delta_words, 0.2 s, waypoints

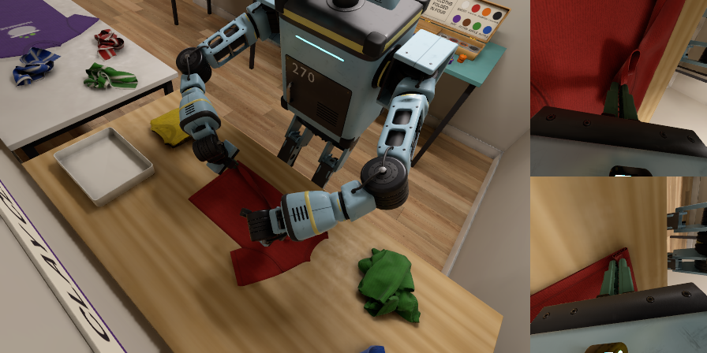R -38 815 702, 38 83 42, 57 -56 60, 4. L 131 807 441, 37 82 43, 57 -57 59, 4. Base. Camera 844, 8 78 62, 100 -10 0

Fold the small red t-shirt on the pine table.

R left 1 down 2 tipaway 1 close 4 L down 8 near 1 tipaway 0 open 2 B500500500
